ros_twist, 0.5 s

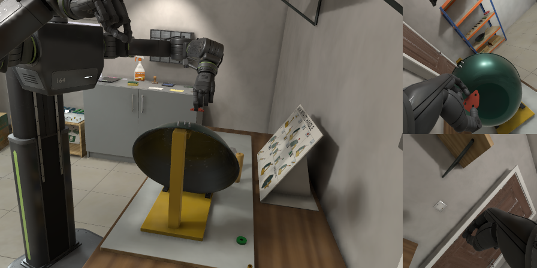R 602 -280 510, 63 0 -77, 77 0 63, 0, tips 8 41 101, 18 41 105, 5 37 57, -8 35 51, -18 34 46. L 594 57 299, 0 -1 -100, -35 94 -1, 16, tips 14 -19 91, 15 -58 92, 5 -37 56, -8 -34 50, -17 -34 46. Base. Camera 1010 -741 538, -42 84 -33, 88 47 8

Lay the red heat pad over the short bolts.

right_twist: {linear: {x: 0.000, y: -0.002, z: 0.000}, angular: {x: 0.00, y: 0.00, z: 0.00}}
right_gripper: {position: 0.000}
right_thumb: {thumb_x: 0.000, thumb_y: 0.000, thumb_z: 0.000}
right_index: {index_x: 0.000, index_y: 0.000, index_z: 0.000}
right_middle: {middle_x: 0.000, middle_y: 0.000, middle_z: 0.000}
right_ring: {ring_x: 0.000, ring_y: 0.000, ring_z: 0.000}
right_little: {little_x: 0.000, little_y: 0.000, little_z: 0.000}
left_twist: {linear: {x: 0.061, y: -0.214, z: 0.044}, angular: {x: 0.01, y: 0.00, z: -0.02}}
left_gripper: {position: 0.001}
left_thumb: {thumb_x: 0.000, thumb_y: 0.000, thumb_z: 0.000}
left_index: {index_x: 0.000, index_y: 0.000, index_z: 0.000}
left_middle: {middle_x: 0.000, middle_y: 0.000, middle_z: 0.000}
left_ring: {ring_x: 0.000, ring_y: 0.000, ring_z: 0.000}
left_little: {little_x: 0.000, little_y: 0.000, little_z: 0.000}
cmd_vel: {linear: {x: 0.000, y: 0.000}, angular: {z: 0.000}}
